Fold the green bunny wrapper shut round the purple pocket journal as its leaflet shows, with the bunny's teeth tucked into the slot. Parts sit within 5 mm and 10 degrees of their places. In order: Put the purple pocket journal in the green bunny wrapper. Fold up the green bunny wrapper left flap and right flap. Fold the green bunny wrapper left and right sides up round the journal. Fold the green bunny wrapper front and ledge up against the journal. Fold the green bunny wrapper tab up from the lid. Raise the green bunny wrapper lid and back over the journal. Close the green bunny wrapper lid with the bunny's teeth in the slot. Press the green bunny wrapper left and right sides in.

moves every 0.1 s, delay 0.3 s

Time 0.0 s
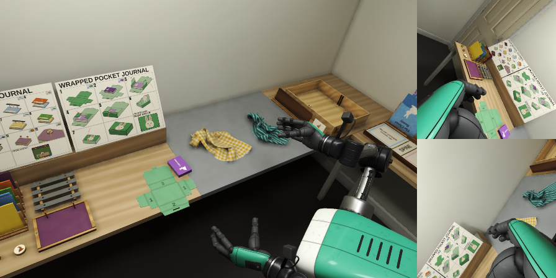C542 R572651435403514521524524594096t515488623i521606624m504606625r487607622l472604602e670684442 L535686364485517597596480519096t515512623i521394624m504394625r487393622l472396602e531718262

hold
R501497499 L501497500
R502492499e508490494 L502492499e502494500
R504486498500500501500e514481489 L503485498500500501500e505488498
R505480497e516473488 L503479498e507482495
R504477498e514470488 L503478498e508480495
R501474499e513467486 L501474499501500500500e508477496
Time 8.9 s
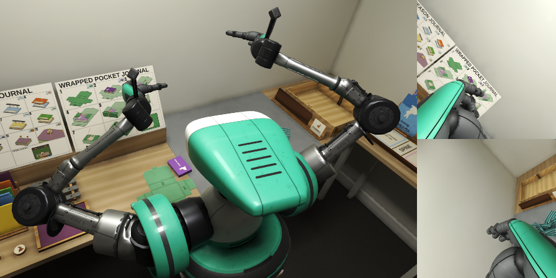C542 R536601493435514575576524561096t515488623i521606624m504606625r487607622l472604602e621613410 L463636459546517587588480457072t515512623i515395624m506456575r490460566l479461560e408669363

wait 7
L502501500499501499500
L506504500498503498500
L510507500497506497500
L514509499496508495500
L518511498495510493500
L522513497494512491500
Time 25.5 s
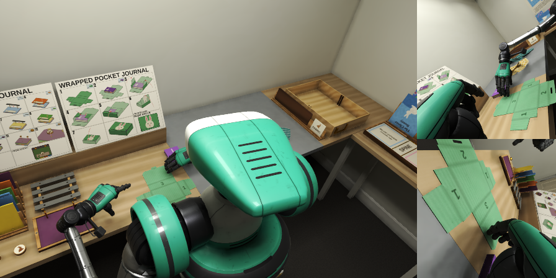C542 R490766493471588537418498442096t515492624i521603624m504603625r488603622l473598605e586729439 L439738420530581550458559431072t515512623i515395624m506456575r490460566l479461560e457734316

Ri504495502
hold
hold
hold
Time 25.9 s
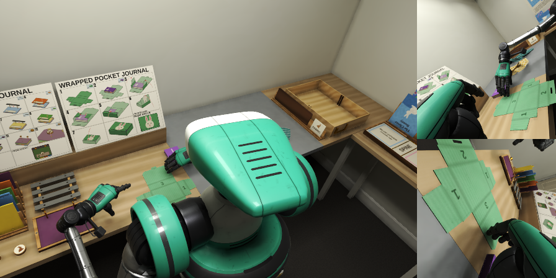C542 R490766493472588537418498442096t515491624i521603625m504603625r488603622l473598605e586729439 L439738420530581550458559431072t515512623i515395624m506456575r490460566l479461560e457734315

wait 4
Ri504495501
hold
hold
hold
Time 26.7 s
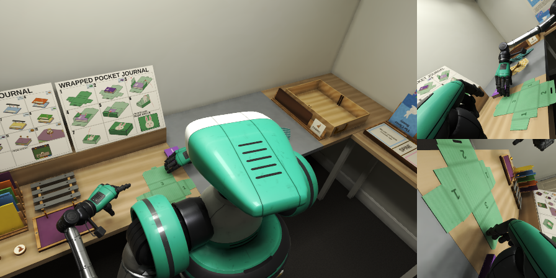C542 R490766493472588537418498442096t515491624i521602625m504603625r488603622l473598605e586729439 L439738420530581550458559431072t515512623i515395624m506456575r490460566l479461560e457734316

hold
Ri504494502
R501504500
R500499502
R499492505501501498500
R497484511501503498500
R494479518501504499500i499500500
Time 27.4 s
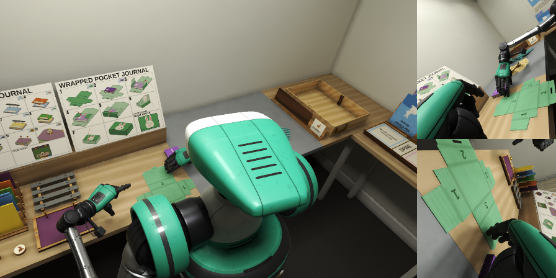C542 R490765493472588537418498442096t515491624i521602625m504603625r488603622l473598605e585729440 L439738420530581550458559431072t515512623i515395624m506456575r490460566l479461560e457734315

R492485524500505499500i497504499
R490495527500506499500i497505499
R490507526500506500500
R492515522501505500500
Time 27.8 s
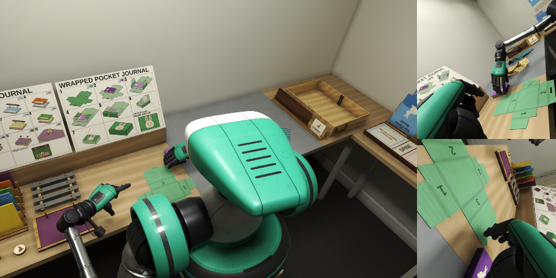C542 R488759499475588539416500446094t515491624i524598627m504603625r488603622l473598605e581726444 L439738420530581550458559431072t515512623i515395624m506456575r490460566l479461560e457734315

R495516513501503500500i499501500
R498512505
hold
R500501500
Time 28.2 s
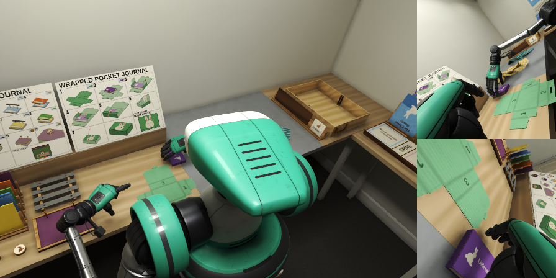C542 R484763509479589541412500453096t515491624i522601626m504603625r488603622l473598605e574724446 L439738420530581550458558431072t515512623i515395624m506456575r490460566l479461560e457734315

hold
hold
hold
hold
hold
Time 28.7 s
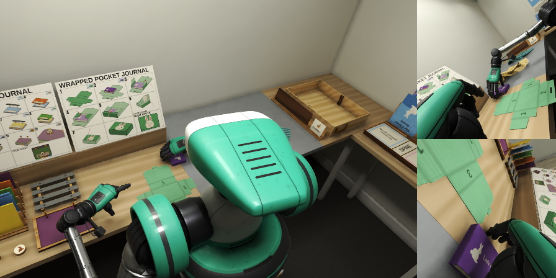C542 R484765510479589541412500453096t515491624i521602625m504603625r488603622l473598605e573724446 L439738420530581550458559431072t515512623i515395624m506456575r490460566l479461560e457734315

hold
Rt500503500i500497500m500497500r500497500l500496502
Rt500509500i500492500m500492500r500492500l500491504
Rt500512500i500489500m500488500r500488500l500488503
Rt500512500i500489500m500488500r500488500l500492502
Rt500511500i500489500m500488500r500488500l500496500
Rt500505500i500498500m500499500r500495500l499502500
Rt500513500i500495500m500498500r500498500l500501500
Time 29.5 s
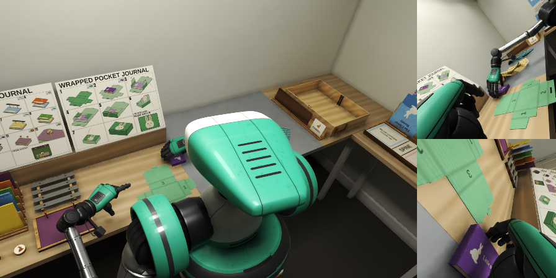C542 R484765510478588541412500453074t515502624i521592625m504591625r488591622l473586609e573724446 L439738420530581550458559431072t515512623i515395624m506456575r490460566l479461560e457734315

Rt501525498i500490500m500496499
Rt501530497i500486500m500492499
Ri500485500m500491499
Rt501529496i500482499m500488499r500497500l500498500
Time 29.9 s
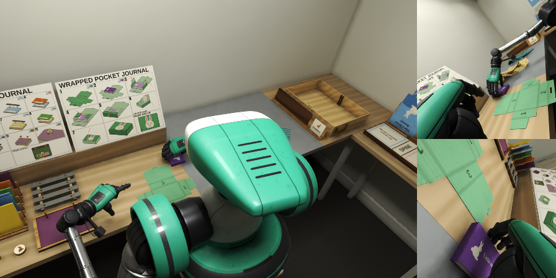C542 R484765510478588541412500453068t515507624i520589625m504590625r488586622l473587609e574724446 L439738420530581550458559431072t515512623i515395624m506456575r490460566l479461560e457734316

hold
Rr500498500
Rr500496500
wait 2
R500498500
R500487499500501500500
R499473497500503500500t502530495r500502500
R499464490500509500500
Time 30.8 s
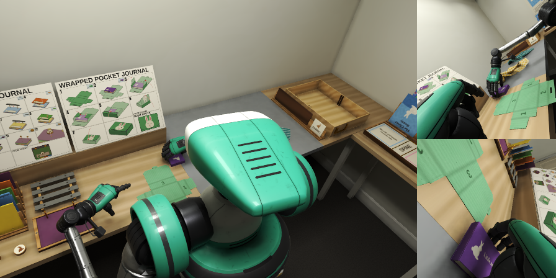C542 R484765510479588541412500453066t515508625i520589625m504589625r487582622l473585609e574724446 L439738420530581550458559431072t515512623i515395624m506456575r490460566l479461560e457734315

R498462483500514500500
R497470479500516500500t501529496r500498500e505508490
R496481478500518499500
R496489478500519500500
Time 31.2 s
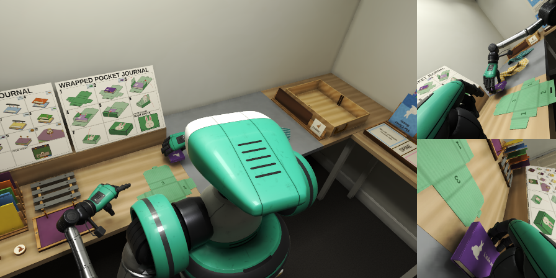C542 R484753507482589543408500462066t515508625i521589625m504589625r488583622l473585609e577724446 L439738420530581550458559431072t515512623i515395624m506456575r490460566l479461560e457734316

R496493477500518500500t501527496i500483500m500489499r500501500
R496495477500518500500
R496496478500518500500
R496497478500518500500
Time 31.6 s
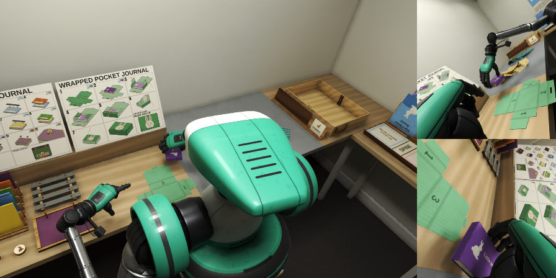C542 R483746497495588546401501488066t515508625i521589625m504589625r488581622l473585609e577729440 L439738420530581550458559431072t515512623i515395624m506456575r490460566l479461560e457734316

R496498478500519500500
R496499478500519500500t501529496r500499500
R496499478500518500500e488505491
R497500478500518500500e490501498
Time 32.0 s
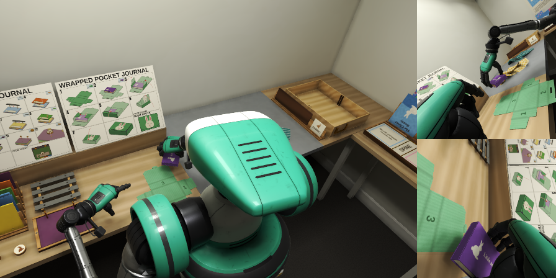C542 R482745487507588546401500515066t515508625i521589626m504590625r487582622l473585609e573733433 L439738420530581550458559431072t515512623i515395624m506456575r490460566l479461560e457734315

R497500479500518500500e489498501
R496500478499518500500i500482499r500501500e487497502
R496501478499518499500e485496503
R496502478500518499500e484497502
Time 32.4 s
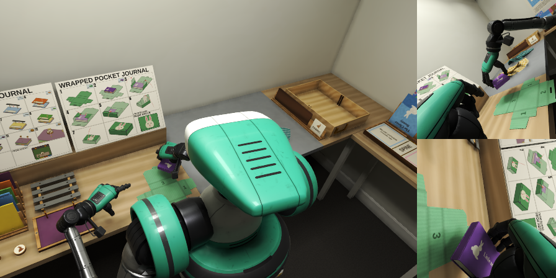C542 R481745477520588542409500542066t515508625i521589626m504590625r488581622l473585609e568734431 L439738420530581550458559431072t515512623i515395624m506456575r490460566l479461560e457734315

R497502479500518500500e482499496
R497503479500518500500
R496505479500518500500r500499500
R496509478500518500500
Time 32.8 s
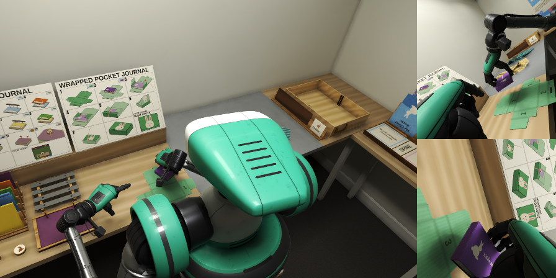C542 R480745468531588535424500565066t515508625i521589625m504590625r487582622l473585609e561733430 L439738420530581550458559431072t515512623i515395624m506456575r490460566l479461560e457734315

R497512479499517500500
R498516484499513499500e489499494
R499518490500508499500t501528496r500501500e496498503
R499512496500504500500e500499503
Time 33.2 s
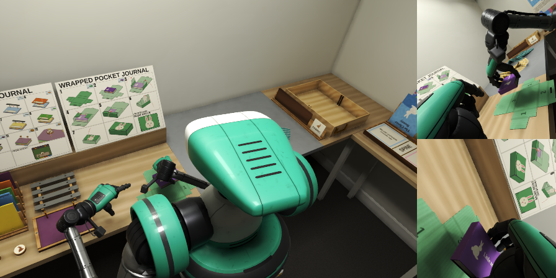C542 R480749458539589526444500583066t515508625i521589625m504590625r488581622l473585609e553734423 L439738420530581550458559431072t515512623i515395624m506456575r490460566l479461560e457734315

hold
R500499500
Rr500499500
hold
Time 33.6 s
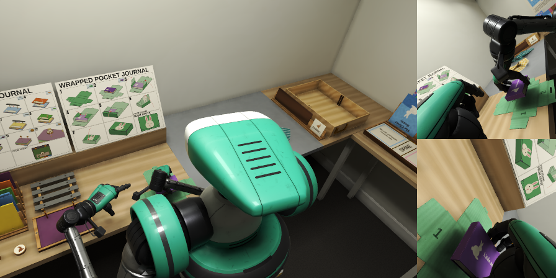C542 R479755454542588521454501589066t515508625i521589625m504590625r487582622l473585609e552734424 L439738420530581550458559431072t515512623i515395624m506456575r490460566l479461560e457734316

hold
hold
Rr500501500
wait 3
R501501500m501489499r500499500
R503510499500499500500
R505518499
R505520499500499501500
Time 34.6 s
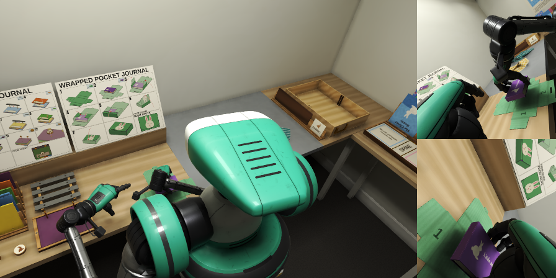C542 R479755454542589521454501589066t515508625i521589625m504590625r487582622l473585609e552734424 L439738420530581550458559431072t515512623i515395624m506456575r490460566l479461560e457734315

R503517499i499483499r500501500
R501513499
R500509499
R500504500
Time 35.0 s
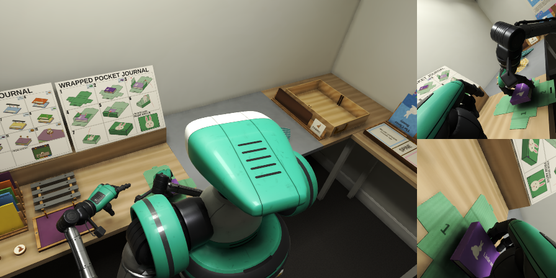C542 R481762454541589521452501588066t515508625i521589626m505590625r488581622l473585609e557736422 L439738420530581550458559431072t515512623i515395624m506456575r490460566l479461560e457734316

R500501500
Rr500499500
hold
hold
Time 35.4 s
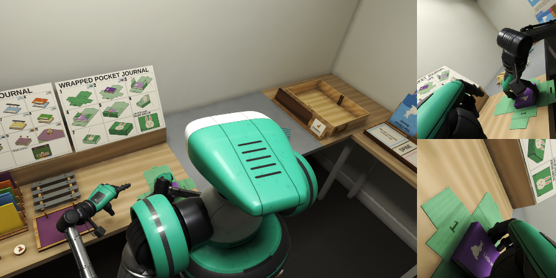C542 R481765454541589522452500588066t515508625i521589625m505590625r487582622l473585609e557736422 L439738420530581550458559431072t515512623i515395624m506456575r490460566l479461560e457734315

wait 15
Rt502526497i500484500m499490499
Rt501513499i500492500m500495499
Rt500499500i500501500m501500500r500501500
Rm501501500l500501500
Rt500499500i500502500m500502500r500503500l500502500
Rt500499500i500502500m500502500r500504500l501500500
Rt500497500i500503500m500503500r500505500l500504500
Rt500489499i500507500m500508500r500511500l500509498
Rt500489500i500509500m499509500r500515500l499510497
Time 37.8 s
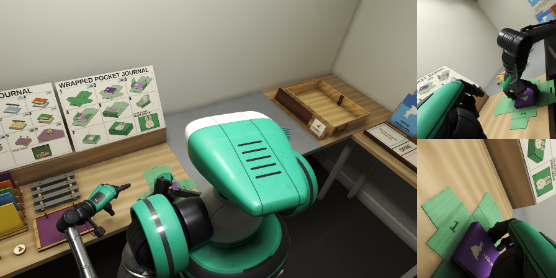C542 R481765453541589522452500588072t515505624i521592625m505592625r487584622l473587609e557736422 L439738420530581550458559431072t515512623i515395624m506456575r490460566l479461560e457734315

Rm499505500r500511500l499508496
Rt500497500r500506500
Ri500499500m500499500
Ri500498500
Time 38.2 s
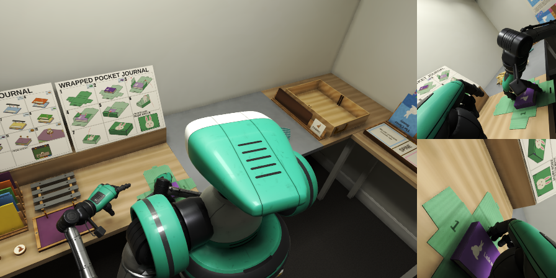C542 R481766453541589521452501588091t515494624i521601625m504600625r487598622l473596607e557736422 L439738420530581550458559431072t515512623i515395624m506456575r490460566l479461560e457734315

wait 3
R500499500
R500494500
R500488500
R500482500
R500476500
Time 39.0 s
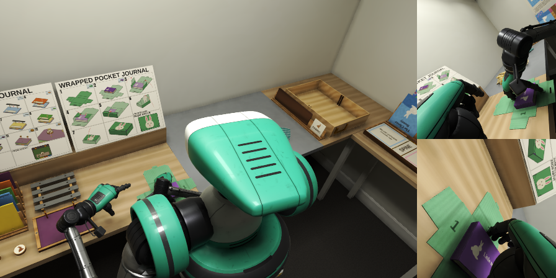C542 R481764454541589521452501588091t515494624i521599625m504600625r487600622l473596607e557736422 L439738420530581550458559431072t515512623i515395624m506456575r490460566l479461560e457734315

R501479500
hold
hold
R500500500
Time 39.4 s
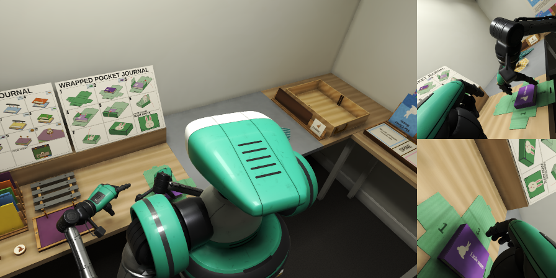C542 R481756453540589521452500588091t515494624i521599625m504600625r487600622l473596607e555735423 L439738420530581550458559431072t515512623i515395624m506456575r490460566l479461560e457734316

hold
Rm500499500
Rt500499500i499502500m500488500r500494500l499503499
Rt500497500i497504500m500463487r501469495l501486503
Rt500495499i495505499m501449464r502447474l505455495
Rt500495499i496504499m502460455r503449450l507442470
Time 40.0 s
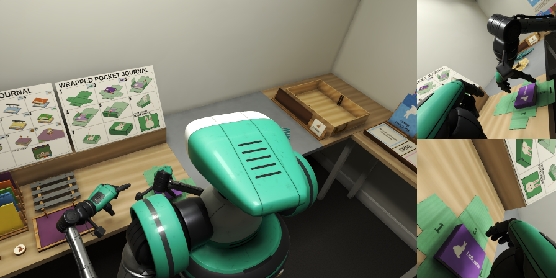C542 R481755453541589521452501588090t515494624i521599625m504599625r487600622l473596607e555735423 L439738420530581550458559431072t515512623i515395624m506456575r490460566l479461560e457734315

Rm502480467r504471454l505460452
Rm501495486r502493470l503487461
Rm500498493l500501480
Rm500500494r500501495l501500495
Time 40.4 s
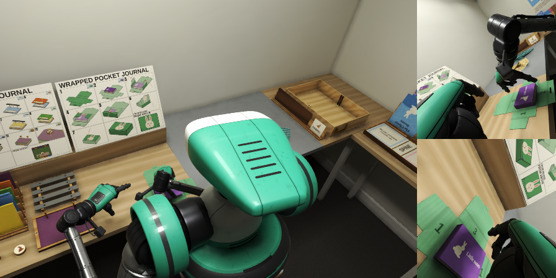C542 R481755453541589521452501588072t515489623i516605624m505546586r490542586l477542591e555735423 L439738420530581550458559431072t515512623i515395624m506456575r490460566l479461560e457734316

Rl501500497
R500500500500499500500t500503501i499497501 Lt500497501i500508502
R502498502500496502500t500508501i499492501l500501499 L502501503500501500500t500492502i500514502
R505496504500492505500t500511501i500488501 L503503506t500489501i500516497
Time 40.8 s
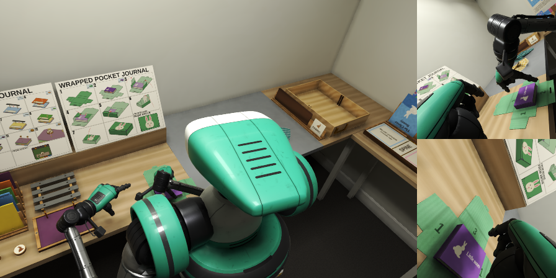C542 R481755453541589521452501588071t515488623i516604624m506544575r490540567l479538561e555735423 L439738420530581550458559431072t515512623i515395624m506456575r490460566l479461560e457734315

R508495506499489508500t500512500i500489498e528503508 L504504508500501500500t500488501i500512494
R510495506499487510500t500510498i500490493 L505505509500501500500t500491498i500503497
R510495506499486510500t500508496i500496495 L505505510500501500500t500491493i500502496
R510494507499485510500t500506493i500497495 L505505510500502500500t500494499i500505498m500500499l500500499
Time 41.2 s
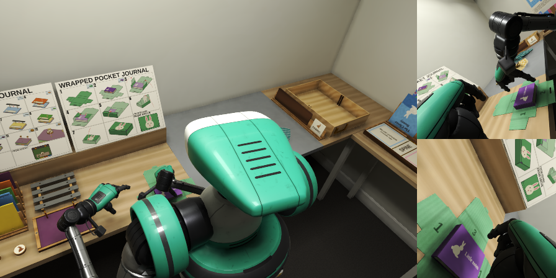C542 R482754455534591524445498584057t515497624i515593626m506544574r490541566l479539560e562736425 L440739422531581550457559431055t515503625i515411624m506456575r490460566l479461560e456735317

R510494506499485510500t500506500i500496501l500500499 L505505510t500489502i501514496m500500497r500500498l500500498
R510495507499486510500t500498501i500499498l500500499 L505506510500501500500t500502501i500499499m500501500r500499500l501500500
R510495507499486510500t500501498i500501500l501500500 L506506510501501500500t500498496i500497502m500500501
R509496507499485510500t499500496i500502498l500500501 L505506510t500494497i500501502m500500499r500499499l500499499
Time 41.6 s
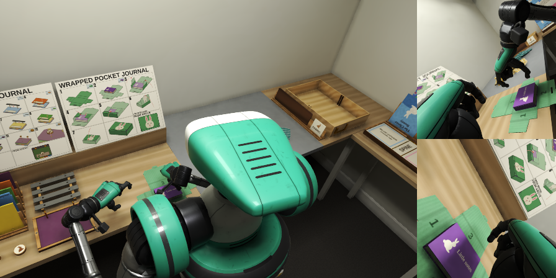C542 R486752458514595528429490570042t515508619i515586619m506544574r490541566l479539560e578736428 L442741426532581549456559432042t515493622i515417619m506456574r490460566l479461560e455735320

R509496507499485510500t499501496 L505506510500501500500t499502498i500497500m500499500r500500501l500499500
R510496507499486510500 L505506510t500502499i500498500r500501500l500500501
R510496507499486510500 L505507509500501500500t500498499i500502499m500500499r500500499l500500499
R510496507498485510500 L505506509500502500500t500502497i500498499m500500501r499500500l500501500
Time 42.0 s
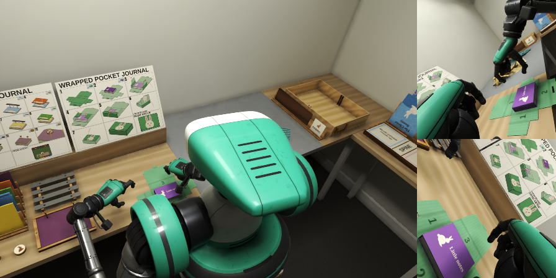C542 R489750461494596527417480553041t515509618i515586619m506544574r490541566l479539560e595732431 L444744431533581549455559433035t515487621i515419620m506456573r490459565l479461559e455736324

R509497507498485511500 L505507509t500499500i500501500r499500500
R509497508499485511500 L505507509t498504498i500496499r500500501l500500501
R510497507499485510500 L505507509500501500500t500502498
R510497507498485510500 L504507508t500502498
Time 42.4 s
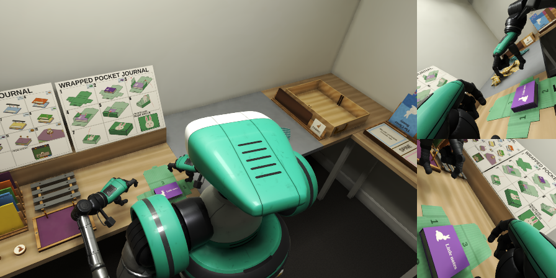C542 R492748464475594521411469534041t515508617i515586618m506544574r490541566l479539560e610723434 L446747435534581548453559434037t515489619i515418619m506456573r490460565l479461559e455737327

R509499506498487509500 L504507506
R508499506499489507500 L503506505
R507499505499491506500 L503505505500501500500
R507500506498492506500 L503505504
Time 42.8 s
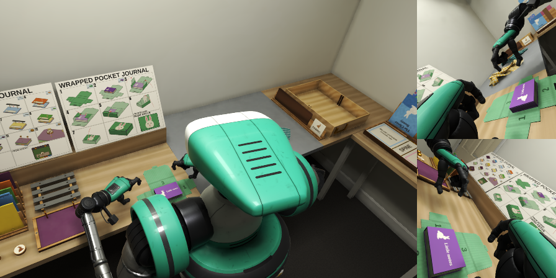C542 R496747467457590511412456515042t515508617i515586618m506544574r490541566l479539560e620708441 L448750439535581547453559434041t515492617i515415618m506456574r490460566l478461560e455738330

R507500506498492506500 L503506504
R507500506499492506500e500508494 L503505504
R508504505500492506500e499514490 L503505503
R513519507500494505500e498520486 L503508504500501501500
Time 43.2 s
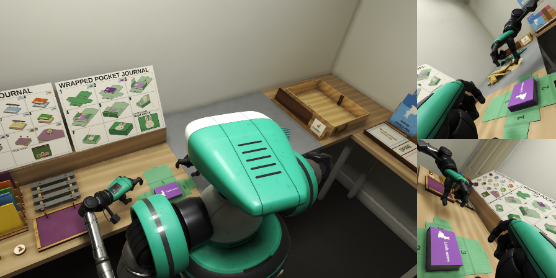C542 R499746470448586504415448505042t515508617i515586618m506544574r490541566l479539560e622702444 L449753441535581547452559435042t515492617i515415618m506456574r490460566l478461560e455738332

R515532507500496504500 L503510504
R509532505 L503508503
R502526501 L502508501
R500521499 L501511500
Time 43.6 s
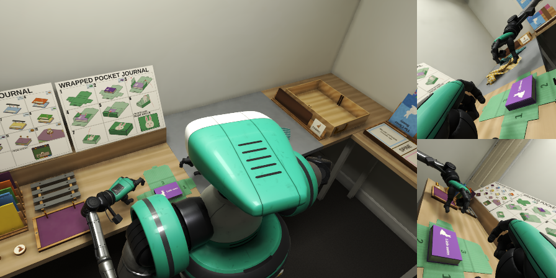C542 R503752473442582498418442498042t515508617i515586618m506544574r490541566l479539560e621710438 L451756443535581547451558435042t515492617i515415618m506456574r490460566l478461560e456739333

R500516499 L500513500
R500508500 L500508500
R499507500
Rt501494501
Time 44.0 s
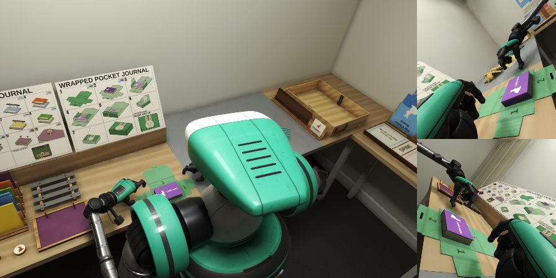C542 R505762474441581497419441497039t515511617i515586618m506544574r490541566l479539560e619715435 L451760443535581547451559435042t515492617i515415618m506456574r490460566l478461560e457739334

Rt501493502
Rt500491502
Rt500490502
L499501501
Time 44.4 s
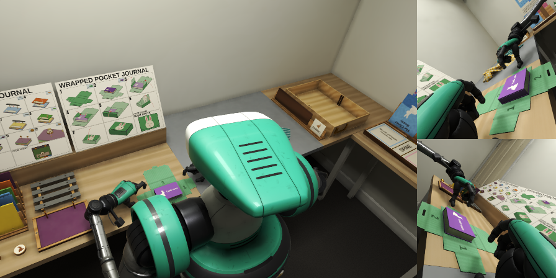C542 R505763474442581498419442497037t515513616i515586618m506544574r490541566l479539560e619715436 L451762443535581547451558435042t515492617i515415618m506456574r490460566l478461560e457739334

Rt500489501
Rt500488501
hold
Rt499487501
R499507499t499487501 Lt500502501
Rt499486501e496509493
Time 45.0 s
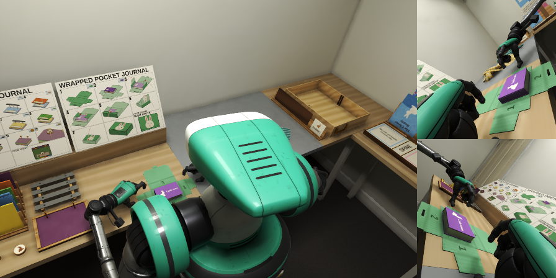C542 R505762474442582498419442496039t516511617i515586618m506544574r490541566l479539560e619715436 L451762443535581547451558435041t515491617i515415618m506456574r490460566l478461560e457739334

Rt499486500e492518485
R499507500e489525478 L499501501
Re486528475 Lt499502500
Rt499487499e482529473
R500507501e479528472 Lt499503500
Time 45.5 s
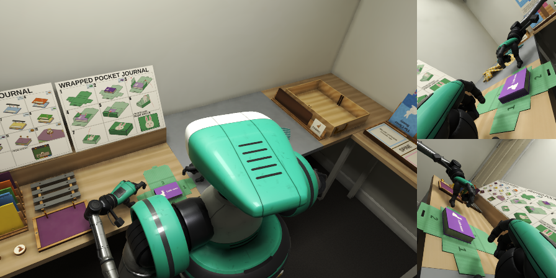C542 R505762474442581498419442496039t515510617i515586618m506544574r490541566l479539560e617719431 L451762443535581547451558435041t516491618i515415618m506456574r490460566l478461560e457739334

Rt499487499e475527472
R500506501e471526472 Lt499504500
R500506502e467524472
Rt498488499e464522474
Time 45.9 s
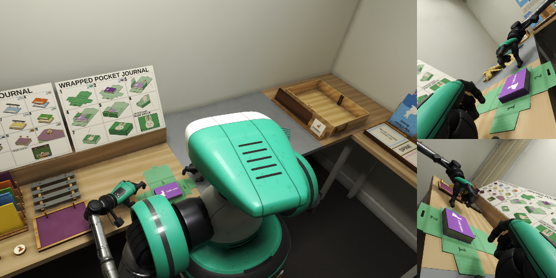C542 R504762474442581497419442496040t516510616i515586618m506544574r490541566l479539560e610730420 L451762443535581547451558435040t516491618i515415618m506456574r490460566l478461560e457739334

Rt498489498e472515481
hold
Rt498489499
R501505502500500500500
